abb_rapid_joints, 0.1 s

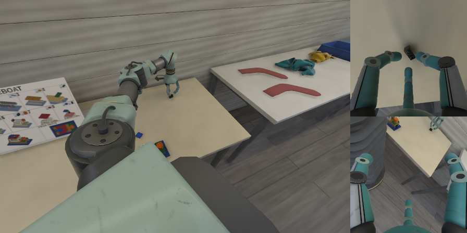R joints 47 58 -22 118 -89 100 -157, 385 -187 275, -4 82 -56, 100 3 -2, 142, tips 0 -82 147, 71 41 147, -71 41 147. L joints 72 59 -70 49 -133 105 41, 517 597 51, 0 0 -100, 8 100 0, 33, tips 0 25 147, 21 -12 146, -21 -13 146. Torso joints 281. Base. Camera 77 59 574, 44 49 -75, 75 -67 0
T_ROB_R: MoveAbsJ [47.5,58.3,-21.7,118.1,-89.2,99.9,-156.5], vmax, fine, tool0;
T_ROB_R: g_MoveTo 142.1;
T_ROB_R: Set_thumb [0.0,-81.8,146.7];
T_ROB_R: Set_index [70.7,40.8,146.7];
T_ROB_R: Set_middle [-70.7,40.8,146.7];
T_ROB_L: MoveAbsJ [71.7,58.7,-69.7,49.0,-133.3,105.3,41.3], vmax, fine, tool0;
T_ROB_L: g_MoveTo 33.2;
T_ROB_L: Set_thumb [0.0,24.6,146.6];
T_ROB_L: Set_index [21.0,-12.4,146.2];
T_ROB_L: Set_middle [-21.4,-12.7,146.5];
Set_torso [281.0];
Set_base [0.0,0.0,0.0];

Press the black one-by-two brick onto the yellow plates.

T_ROB_L: MoveAbsJ [69.2,57.5,-68.4,47.0,-132.6,102.8,44.5], vmax, fine, tool0;
T_ROB_L: g_MoveTo 33.5;
T_ROB_L: Set_thumb [0.0,24.8,146.7];
T_ROB_L: Set_index [21.3,-12.5,146.3];
T_ROB_L: Set_middle [-21.7,-12.8,146.6];
Set_base [0.2,0.0,0.0];
